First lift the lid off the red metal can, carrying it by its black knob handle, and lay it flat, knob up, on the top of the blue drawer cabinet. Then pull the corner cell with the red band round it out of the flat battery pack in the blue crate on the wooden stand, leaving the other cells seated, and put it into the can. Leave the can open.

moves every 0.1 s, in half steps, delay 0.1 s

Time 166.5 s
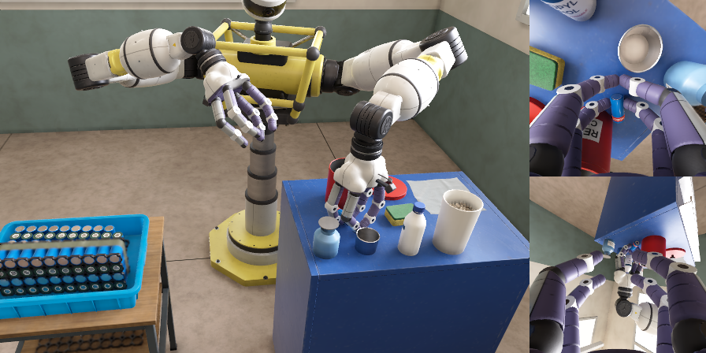C533 R500652555555564447557518581060t530457735i529542735m471543735r471458735e350639637 L574705517500600500418500443000t529514730i529493729m471474733r471525733e647602607

Lt500508503
Lt500494497i500508496m500516494r500485494
Lt500480491i500527486m500530487r500470487
Lt500475489i500534483m500536484r500464484
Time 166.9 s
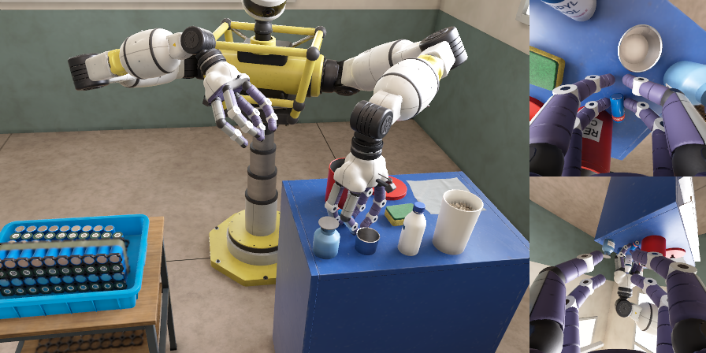C533 R500652555555564447557518581060t530457735i529542735m471543735r471458735e350639637 L574705517500600500418500443011t529520732i529483733m471473734r471526734e647602607

Lt500484492i500523487r500465484
Lt500490496i500515493m500528489r500473489
Lt500497498i500507497m500520493r500481493
Lt500502500i500499500m500512496r500489496
Lt500508502i500491503m500504499r500497499
Lt500510503i500487505m500499500r500501500
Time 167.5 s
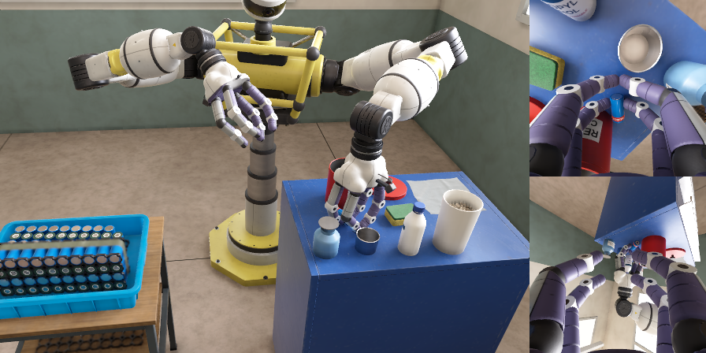C533 R500652555555564447557518581060t530457735i529542735m471543735r471458735e350639637 L574705517500600500418500443000t529514730i529492729m471474733r471525733e647602607

Lt500506503i500491504m500501500r500499500
Lt500491497i500512495m500517494r500483494
Lt500478491i500530486m500531487r500469487
Lt500476489i500533483m500536484r500464484
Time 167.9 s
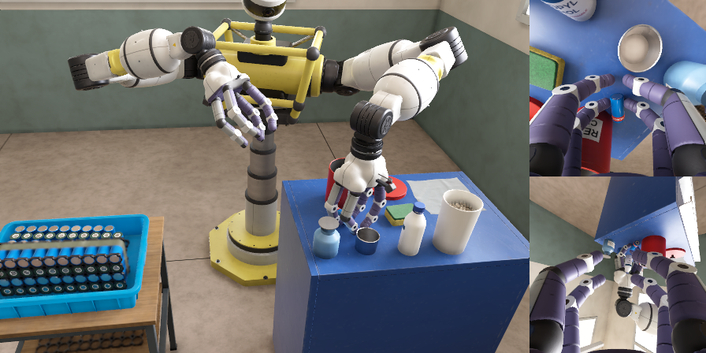C533 R500652555555564447557518581060t530457735i529542735m471543735r471458735e350639637 L574705517500600500418500443015t529522733i529481733m471472733r471527733e647602607

Lt500485493i500522489m500534485r500466485
Lt500491496i500514494m500526490r500474490
Lt500497499i500506498m500518494r500482494
Lt500503501i500498501m500510497r500490497
Lt500508503i500490504m500502500r500498500
Lt500509502i500487504m500499500r500501500
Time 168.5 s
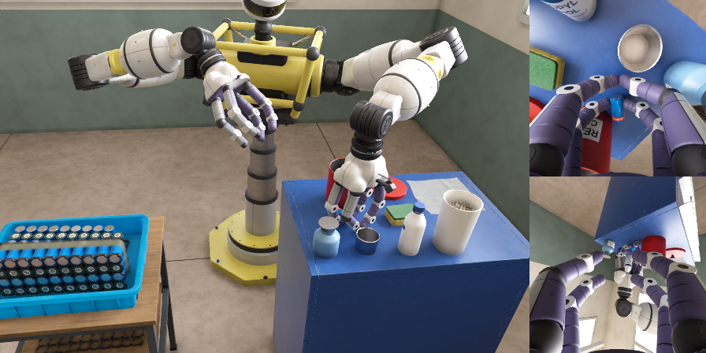C533 R500652555555564447557518581060t530457735i529542735m471543735r471458735e350639637 L574705517500600500418500443000t529515731i529491729m471474733r471525733e647602607

Lt500501501i500498501m500508498r500493498
Lt500486495i500518492m500523491r500477491
Lt500475489i500534483m500536484r500464484
hold
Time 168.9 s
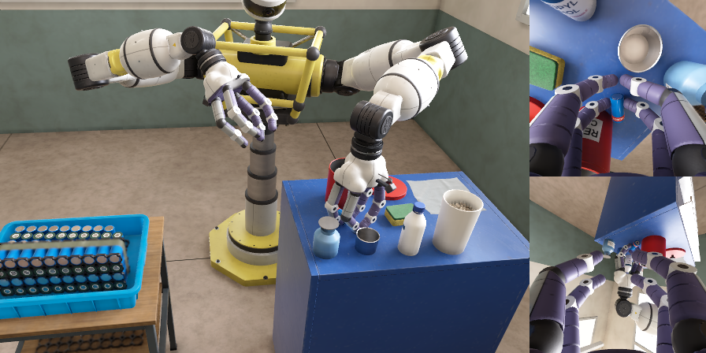C533 R500652555555564447557518581060t530457735i529542735m471543735r471458735e350639637 L574705517500600500418500443000t529513730i529492729m471474733r471525733e647602607

Lt500486493i500520489m500532486r500468486
Lt500492496i500512494m500524490r500476490
Lt500498499i500504498m500517494r500484494
Lt500504501i500496501m500508497r500492497
Lt500510503i500488505m500501500r500500501
Lt500509503i500488505m500499500r500501500
Lt500501501i500498501m500506498r500494498
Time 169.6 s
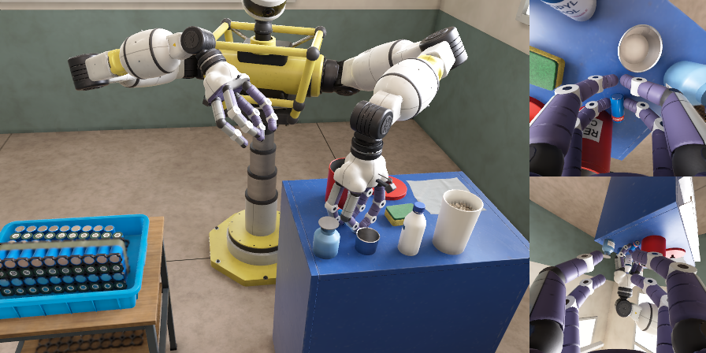C533 R500652555555564447557518581060t530457735i529542735m471543735r471458735e350639637 L574705517500600500418500443008t529519732i529486731m471473733r471526734e647602607

Lt500486495i500518492m500521492r500478491
Lt500475489i500534483m500535485r500465484
Lt500479490i500529485m500536484r500465484
Lt500487494i500520490m500531487r500469487
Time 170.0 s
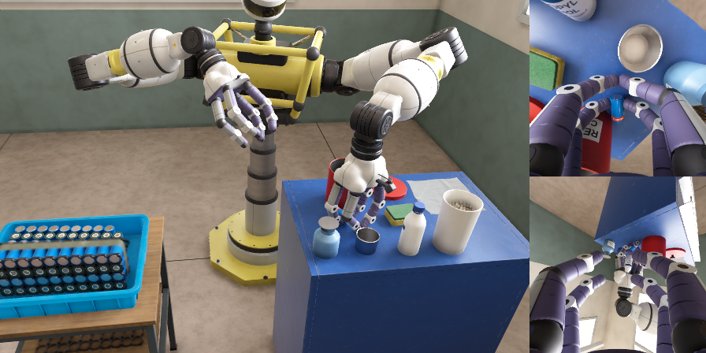C533 R500652555555564447557517581060t530457735i529542735m471543735r471458735e350639637 L574705517500600500418500443000t529512730i529492729m471474733r471525733e647602607

Lt500493497i500511495m500523491r500477491
Lt500499499i500503499m500515495r500485495
Lt500504501i500495502m500507498r500493498
Lt500510503i500487505m500499501r500501501
hold
Lt500500501i500499500m500508497r500492497
Lt500485494i500521491m500523491r500477491
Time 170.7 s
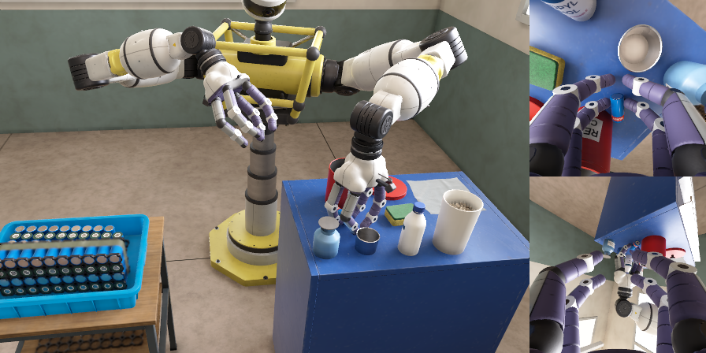C533 R500652555555564447557518581060t530457735i529542735m471543735r471458735e350639637 L574705517500600500418500443015t529522733i529481733m471472734r471527734e647602607

Lt500474489i500535482m500536484r500464484
Li500529485r500465484
Lt500486494i500519490m500531487r500469487
Lt500493497i500512495m500524491r500477491
Lt500499499i500504499m500516495r500485495
Lt500505501i500496502m500508498r500493498
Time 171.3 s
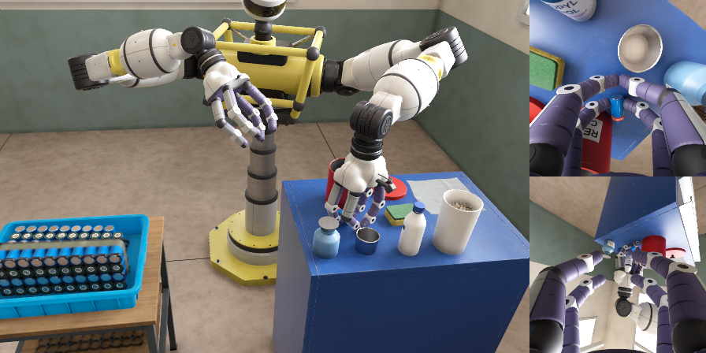C533 R500652555555564447557518581060t530457735i529542735m471543735r471458735e350639637 L574705517500600500418500443000t529512730i529492729m471474733r471525733e647602607

Lt500510503i500488504m500499500r500501500
Li500488504r500501500
Lt500499500i500499500m500508497r500492497
Lt500485494i500520491m500523491r500477491
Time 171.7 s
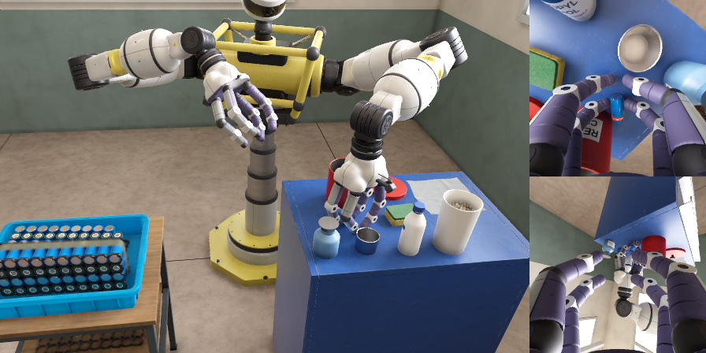C533 R500652555555564447557518581060t530457735i529542735m471543735r471458735e350639637 L574705517500600500418500443014t529522733i529482733m471472733r471527733e647602607

Lt500475489i500535483m500536484r500464484
Lt500480491
Lt500486494i500519490m500531487r500469487
Lt500493496i500511494m500524491r500477491
Lt500499499i500503499m500516495r500485495
Lt500504501i500495502m500508498r500493498
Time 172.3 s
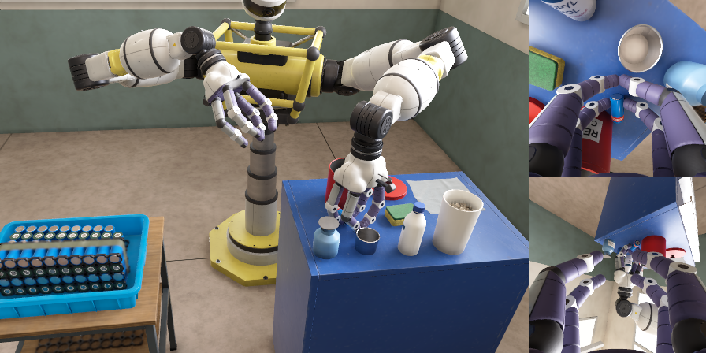C533 R500652555555564447557518581060t530457735i529542735m471543735r471458735e350639637 L574705517500600500418500443000t529513730i529493729m471474733r471525732e647602607

Lt500510504i500487505m500499501r500501501
Lt500508503
Lt500496499i500505498m500514496r500487496
Lt500481492i500526488m500529488r500472488
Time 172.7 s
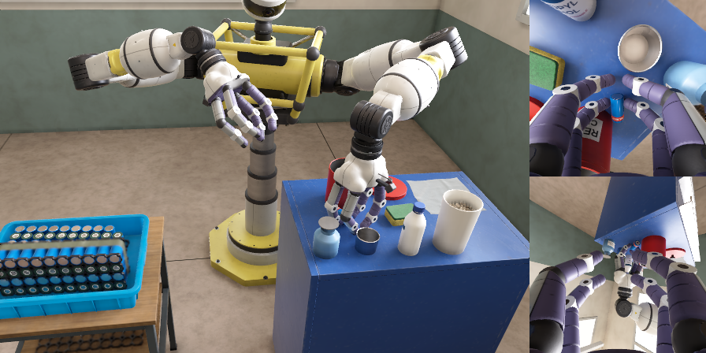C533 R500652555555564447557518581060t530457735i529542735m471543735r471458735e350639637 L574705517500600500418500443014t529522733i529482733m471472734r471526734e647602607

Lt500475489i500534483m500537484r500464484
Lt500483492i500524487m500535484r500465484
Lt500489495i500516492m500528488r500472488
Lt500496497i500508496m500520492r500480492
Lt500501500i500500499m500512496r500488496
Lt500507502i500492503m500504499r500496499
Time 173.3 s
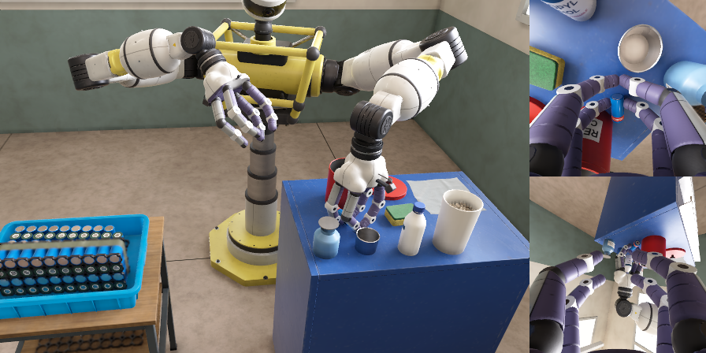C533 R500652555555564447557518581060t530457735i529542735m471543735r471458735e350639637 L574705517500600500418500443000t529513730i529493729m471474733r471525733e647602607

Lt500510503i500487505m500499500r500501500
Lt500508503
Lt500494498i500507497m500514495r500486495
Lt500480492i500527487m500529488r500471488
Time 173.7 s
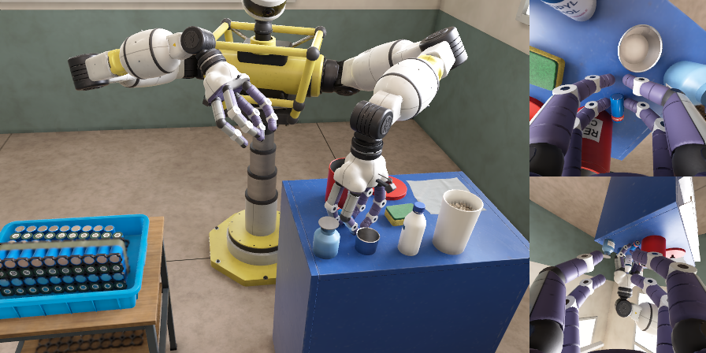C533 R500652555555564447557518581060t530457735i529542735m471543735r471458735e350639637 L574705517500600500418500443016t529522733i529481733m471472734r471527733e647602607

Lt500475489i500534483m500536484r500464484
Lt500483492i500524487
Lt500490495i500516492m500528488r500472488
Lt500496498i500508497m500521493r500480493
Lt500502500i500500501m500513496r500488496
Lt500507502i500492503m500504499r500496499
Lt500510503i500487505m500499500r500501500
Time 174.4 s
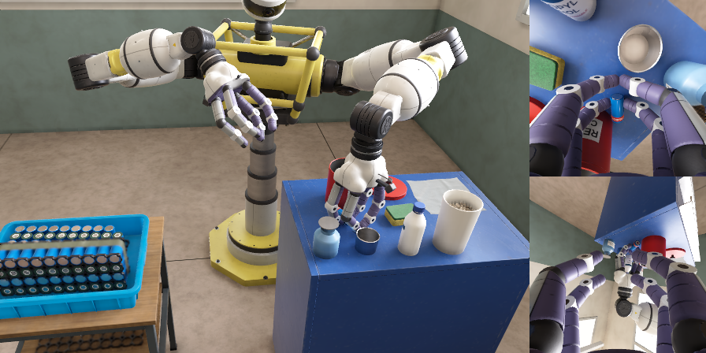C533 R500652555555564447557518581060t530457735i529542735m471543735r471458735e350639637 L574705517500600500418500443000t529514730i529492729m471474733r471525733e647602607

Lt500503501i500494502m500506498r500494498
Lt500489496i500514493m500521492r500479492
Lt500476490i500532484m500535485r500465485
Lt500479491i500530485m500536484r500465484
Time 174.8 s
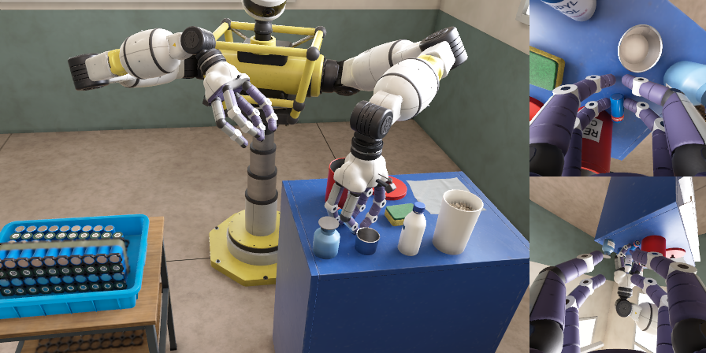C533 R500652555555564447557518581060t530457735i529542735m471543735r471458735e350639637 L574705517500600500418500443005t529517731i529487731m471473733r471525733e647602607

Lt500487494i500520490m500532486r500469486
Lt500493497i500512495m500524491r500476491
Lt500499499i500504498m500517494r500484494
Lt500504502i500496502m500509498r500492498
Lt500510503i500487505m500501500r500500501
Lt500509503m500499500r500501500
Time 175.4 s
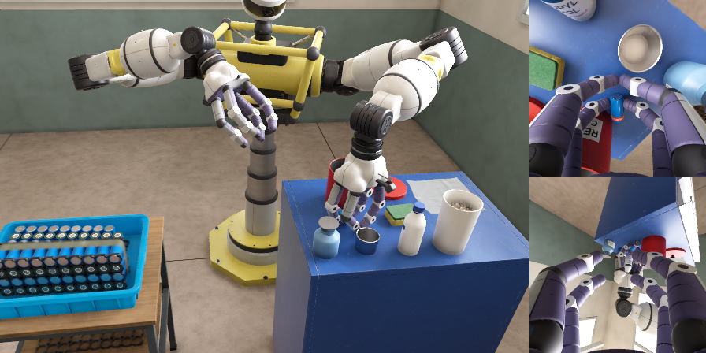C533 R500652555555564447557518581060t530457735i529542735m471543735r471458735e350639637 L574705517500600500418500443000t529514730i529492729m471474733r471525733e647602607

Lt500501500i500497501m500506498r500494498
Lt500486495i500518492m500521492r500478492
Lt500475489i500534483m500535484r500465484
Lt500479491i500530485m500536484r500465484
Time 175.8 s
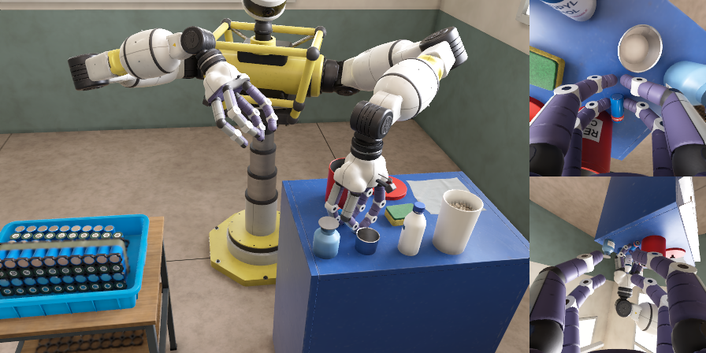C533 R500652555555564447557518581060t530457735i529542735m471543735r471458735e350639637 L574705517500600500418500443000t529513730i529491729m471474733r471525733e647602607

Lt500486494i500520490m500532486r500469486
Lt500493497i500512495m500524491r500476491
Lt500499499i500504498m500517494r500484494
Lt500504501i500496502m500509498r500492498
Lt500510503i500488504m500500501r500501500
Lt500509503i500488504
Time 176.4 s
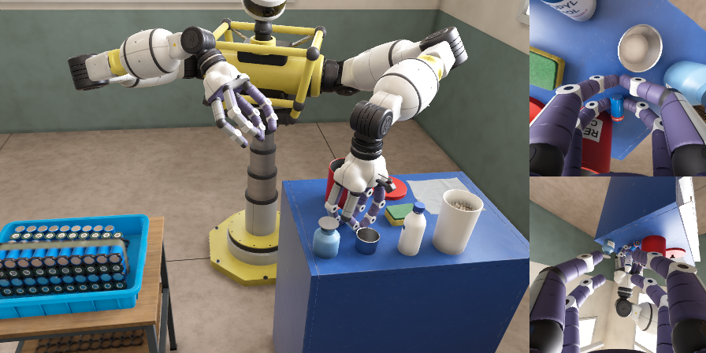C533 R500652555555564447557518581060t530457735i529542735m471543735r471458735e350639637 L574705517500600500418500443000t529515730i529491729m471473733r471525733e647602607

Lt500498499i500502499m500511496r500490496
Lt500483493i500522490m500526489r500474490
Lt500475489i500534483m500537483r500464484
Lt500482492i500526487m500535484
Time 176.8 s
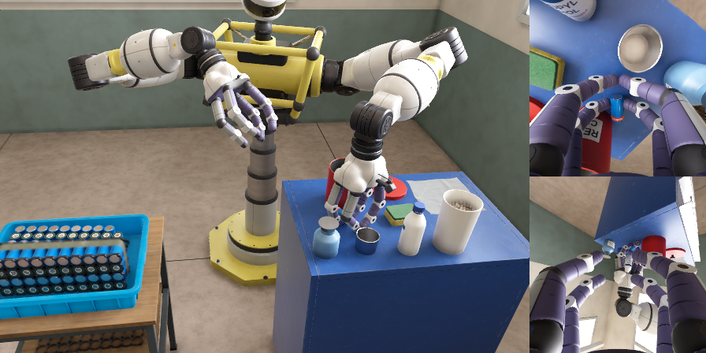C533 R500652555555564447557518581060t530457735i529542735m471543735r471458735e350639637 L574705517500600500418500443000t529514730i529490729m471474733r471525733e647602607

Lt500487494i500520490m500532486r500469486
Lt500493497i500512495m500524491r500476491
Lt500499499i500504498m500517494r500484494
Lt500505502i500496502m500509498r500492498
Lt500510503i500488504m500501500r500500501
Lt500509503i500488505m500499500r500501501
Lt500496498i500505498m500514495r500487495
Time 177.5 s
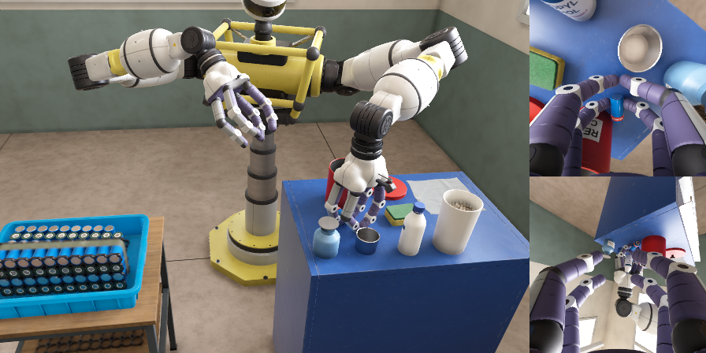C533 R500652555555564447557518581060t530457735i529542735m471543735r471458735e350639637 L574705517500600500418500443003t529517731i529489730m471473734r471526733e647602607

Lt500481492i500525488m500528488r500472488
Lt500475489i500534482m500536484r500464483
Lt500483492i500524487r500465484
Lt500490496i500516493m500528489r500472489
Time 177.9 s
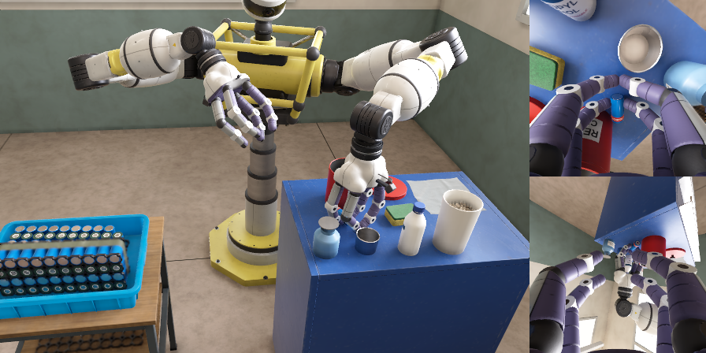C533 R500652555555564447557517581060t530457735i529542735m471543735r471458735e350639637 L574705517500600500418500443000t529512729i529493728m471474733r471525733e647602607

Lt500496499i500508497m500520493r500480493
Lt500502501i500500501m500512496r500488496
Lt500507502i500492503m500504499r500496499
Lt500510503i500487504m500499500r500501500
Lt500503501i500495501m500506498r500494498
Lt500489495i500515493m500521492r500479492
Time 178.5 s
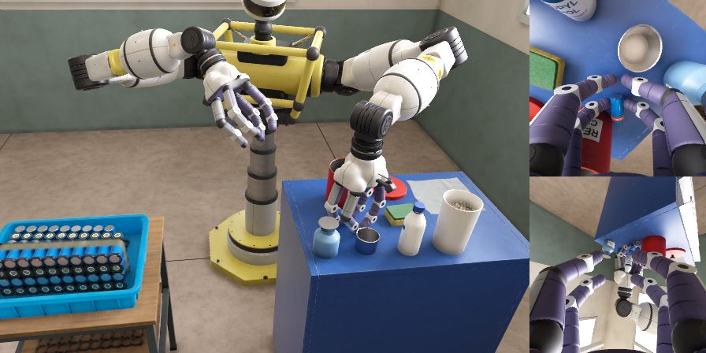C533 R500652555555564447557518581060t530457735i529542735m471543735r471458735e350639637 L574705517500600500418500443012t529521732i529484732m471473733r471527733e647602607

Lt500476490i500532484m500535485r500465485
Lt500479490i500530485m500535484r500465484
Lt500486494i500520490m500532486r500468486
Lt500493497i500512495m500524491r500476491
Lt500499500i500504499m500516495r500484495
Lt500504502i500496502m500508498r500492498
Lt500510503i500488504m500500501r500500501
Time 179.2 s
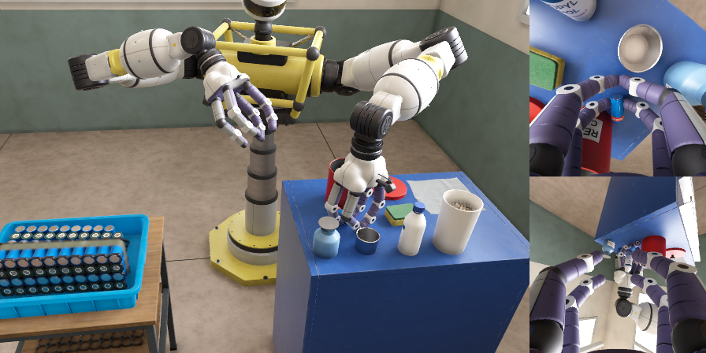C533 R500652555555564447557518581060t530457735i529542735m471543735r471458735e350639637 L574705517500600500418500443000t529513730i529492729m471474733r471525733e647602607

L500500500i500488504m500499500r500501500
L500498500t500501500i500498501m500506498r500493498
L500494500t500488496i500516494m500519493r500480493
L500490500t500480492i500528487m500529488r500471488
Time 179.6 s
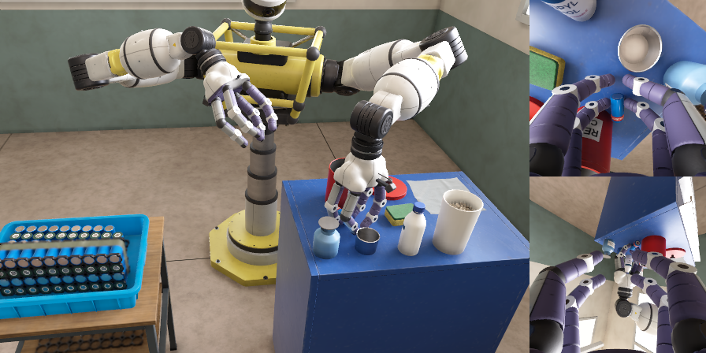C533 R500652555555564447557518581060t530457735i529542735m471543735r471458735e350639637 L574705517500600500418500443014t529522732i529482732m471472734r471527734e647602607

L500484500t500484494i500522490m500528489r500473489e502500501
L500480500t500492497i500512495m500523491r500478491e502500501
L501476498t500498500i500504499m500515495r500486495
L501476498t500504502i500496502m500506498r500494498
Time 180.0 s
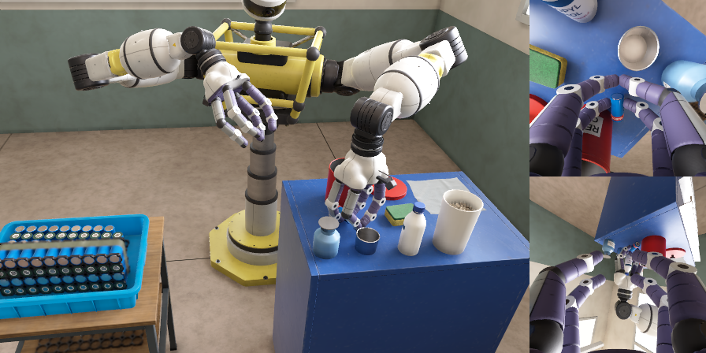C533 R500652555555564447557517581060t530457735i529542735m471543735r471458735e350639637 L574702516500600500418500443000t529512730i529492729m471474733r471525733e648602607

L501480498t500509503i500489504m500499500r500501500
L501486498
Lt500501500i500498500m500506498r500494498
Lt500489496i500514494m500517494r500484494
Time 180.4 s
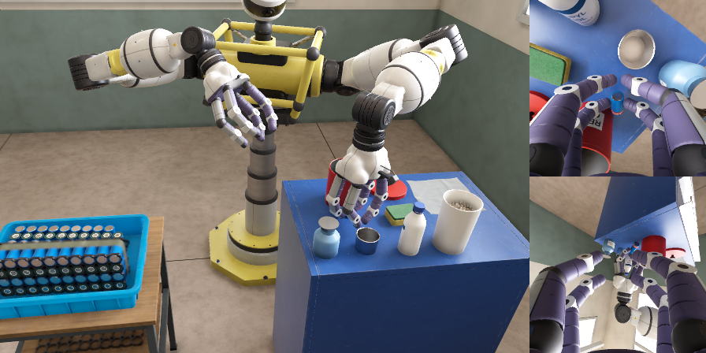C533 R500652555555564447557517581060t530457735i529542735m471543735r471458735e350639637 L574698516500600500418500443011t529520733i529484733m471473733r471526733e647600608

L500500500t500481493i500525489m500525490r500475490
Lt500485494m500520492
Lt500509504i500486506m500492507r500508507
Lt500519504i500476506m500481507r500520507
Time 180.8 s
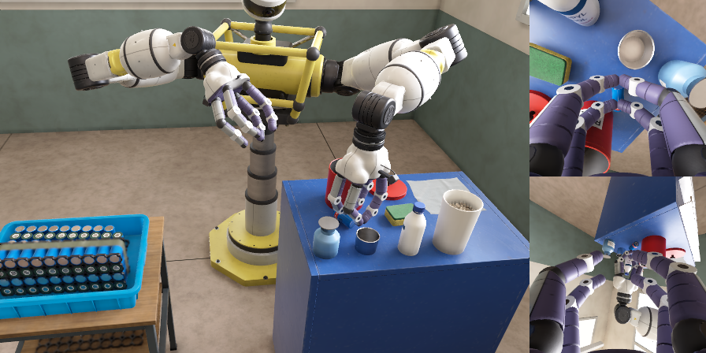C533 R500652555555564447557518581060t530457735i529542735m471543735r471458735e350639637 L574698516500600500418500443000t529512730i529492729m471489727r471510727e647600608

L500502497498502499500t500522503i500473505m500479506r500522506
L499504494497506498500i500483502
L499506494495508496500t500505500i500493500
L499506494495510496500
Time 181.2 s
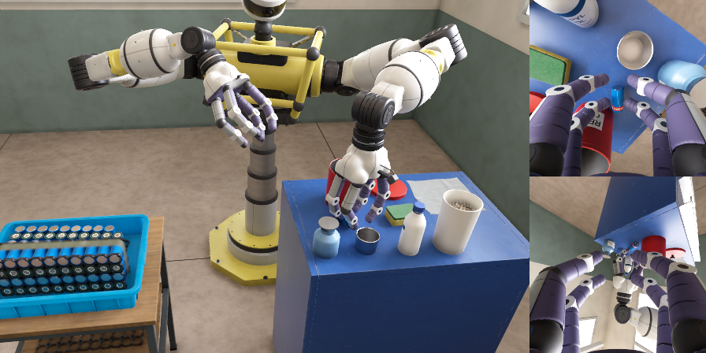C533 R500652555555564447557518581060t530457735i529542735m471543735r471458735e350639637 L574698515501600499417500444041t529534734i529467735m471469735r471531735e647600608

L499506494495508496500
L499508494497506498500i500501500
L500510497t500499500
L500512500
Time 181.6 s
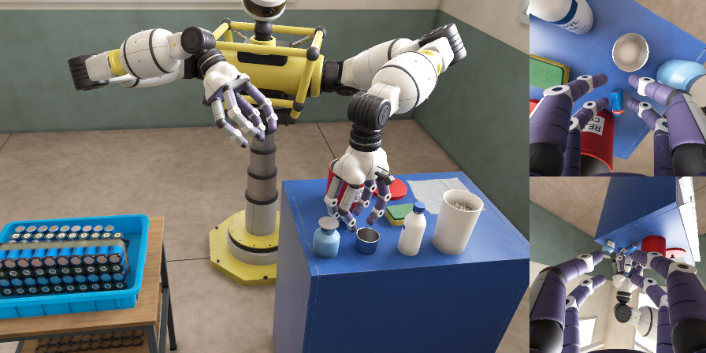C533 R500652555555564447557518581060t530457735i529542735m471543735r471458735e350639637 L574700514503600496414500449043t529534734i529466735m471467735r471533735e646600608

L500512500i500501500
L500512500
L501512498
L500512500
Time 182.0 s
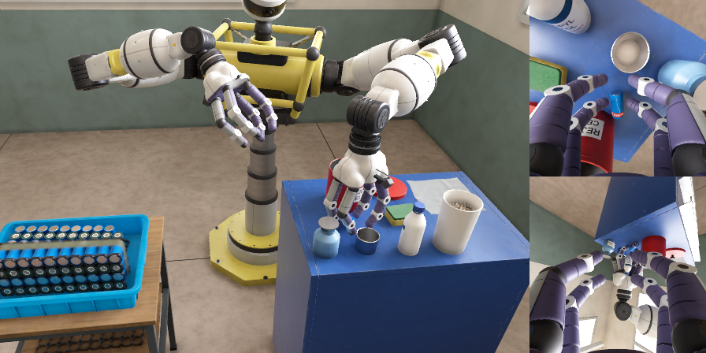C533 R500652555555564447557518581060t530457735i529542735m471543735r471458735e350639637 L574702514503600496414501450041t529533734i529467735m471467735r471533735e646601607

L500510500
L500510500
L500510500
L500508500
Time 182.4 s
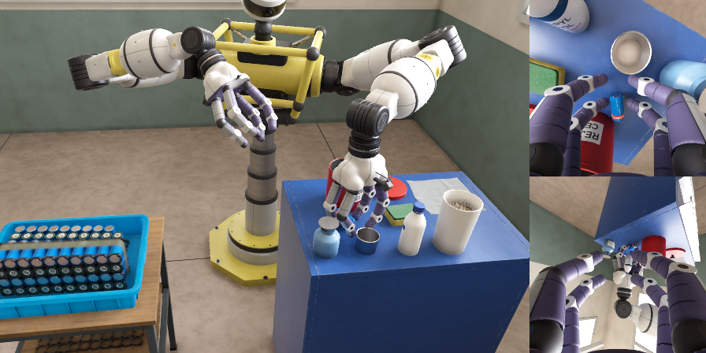C533 R500652555555564447557518581060t530457735i529542735m471543735r471458735e350639637 L574704514503600496414501450041t529533734i529467735m471467735r471533735e646601607

L500504500
L500504500
hold
L500500500
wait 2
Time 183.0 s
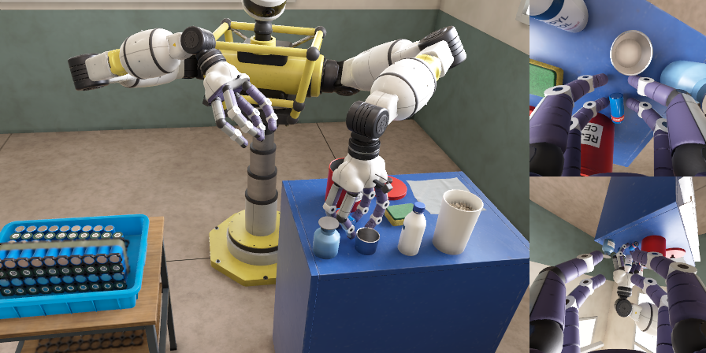C533 R500652555555564447557517581060t530457735i529542735m471543735r471458735e350639637 L574705514503600496414500450041t529533734i529467735m471467735r471533735e646602607

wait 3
Li500501500m500502500r500499500
L500502500t500499500i500504499m500504499r500496499
L501504498t500494498i500510497m500511497r500489497
Lt500488496i500518494m500518494r500482494
Lt500484495i500523492m500523492r500477492
Lt500488496m500522492r500479492
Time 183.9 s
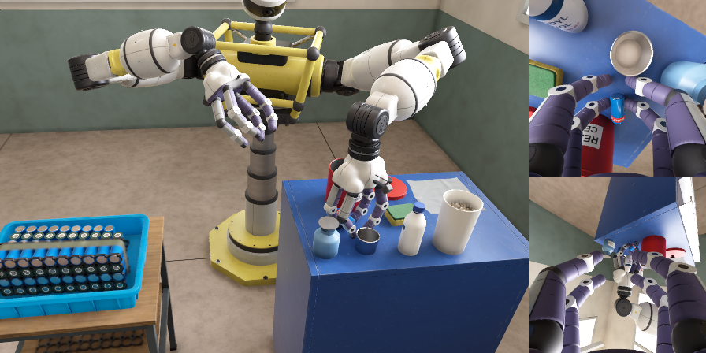C533 R500652555555564447557518581060t530457735i529542735m471543735r471458735e350639637 L574706514503600496414500450025t529527732i529477732m471473733r471527733e646602607

Li500509497r500479492
Lm500521492
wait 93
L500498500
L500494500
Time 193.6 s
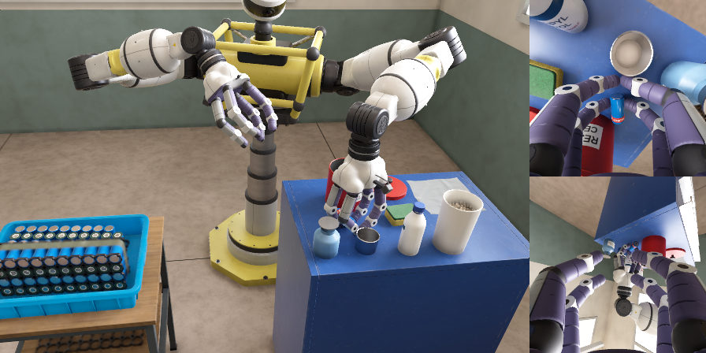C533 R500652555555564447557517581060t530457735i529542735m471543735r471458735e350639637 L574706514503600496414501450000t529516729i529492726m471474733r471526733e646602607

L500490500
L500484500
L500478500
L500474500
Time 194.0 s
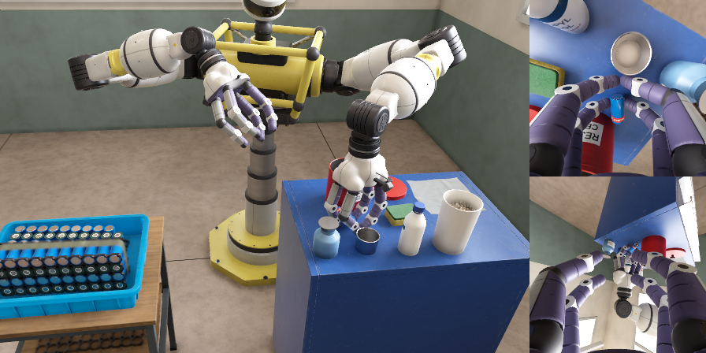C533 R500652555555564447557517581060t530457735i529542735m471543735r471458735e350639637 L574704514503600496414500450000t529516729i529492726m471474733r471526733e646601607

L500472500
L500470500
L500470500
L499470502
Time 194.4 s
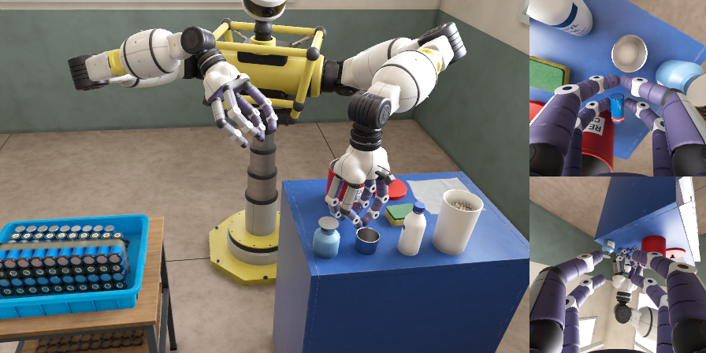C533 R500652555555564447557517581060t530457735i529542735m471543735r471458735e350639637 L575698514503600496414500450000t529516729i529492726m471474733r471526733e646599608

L500470500500500500500
L500472500
L500476500
L500484500
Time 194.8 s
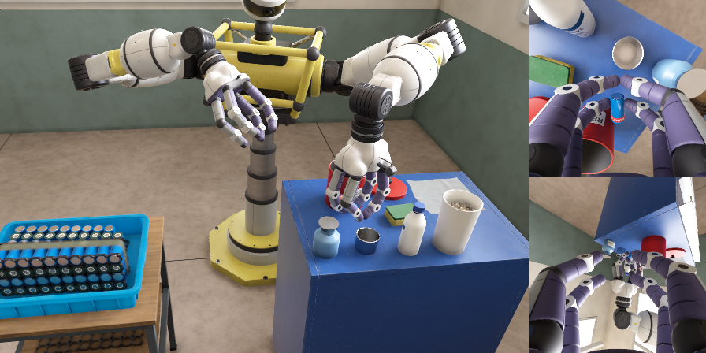C533 R500652555555564447557517581060t530457735i529542735m471543735r471458735e350639637 L574692514503600495414500450000t529516729i529492726m471474733r471526733e645597609

hold
hold
L500500500
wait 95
L500492500
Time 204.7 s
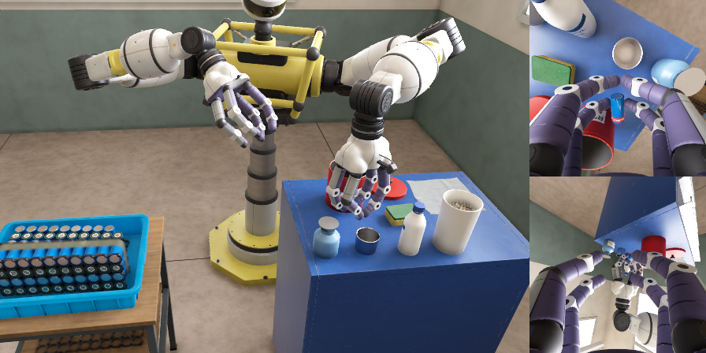C533 R500652555555564447557517581060t530457735i529542735m471543735r471458735e350639637 L574691514503600495414500450000t529516729i529492726m471474733r471526733e645596610

L500482500498500499500e503498502
L499466502497500498500e504492508
L499454502495500496500e507496507
L498442503492500497500e508498506
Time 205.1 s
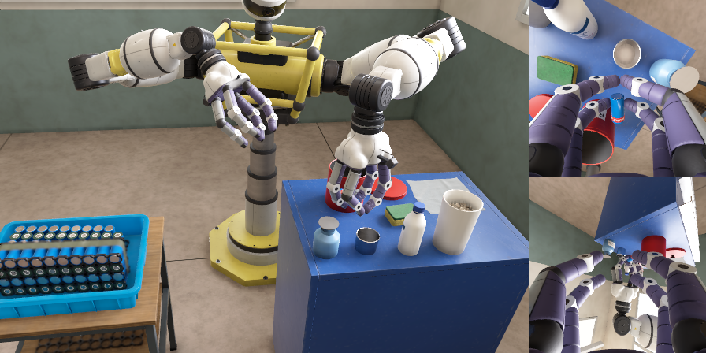C533 R500652555555564447557518581060t530457735i529542735m471543735r471458735e350639637 L575687514504600494414500450000t529516729i529492726m471474733r471526733e645595610

L499438502494500495500e503488512
L499434504492500494500e495476516
L496434505492500494500e494472518
L496446512489500492500e504482518
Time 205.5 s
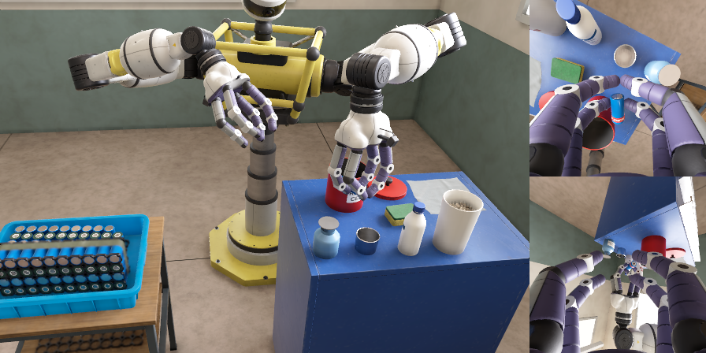C533 R500652555555564447557517581060t530457735i529542735m471543735r471458735e350639637 L575674514507599488414500450000t529516729i529492726m471474733r471526733e646592613

L499452519484500491500e516488519
L498462530479500488500e522484528
L497466538476500485500e520472537
L497472542475500484500e521478532
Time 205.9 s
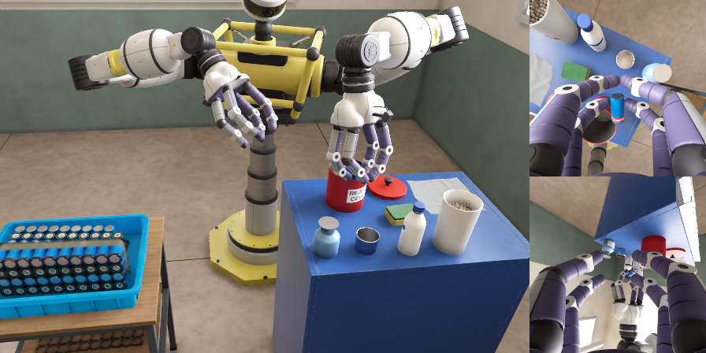C533 R500652555556564447556517581060t530457735i529542735m471543735r471458735e349640637 L574663518515595474414499450000t529516729i529492726m471474733r471526733e649589618

L498474543475500484500e523488526
L500478544475500484500e517486525
L497478545475500484500e506476529
L496480544475500484500e498470530
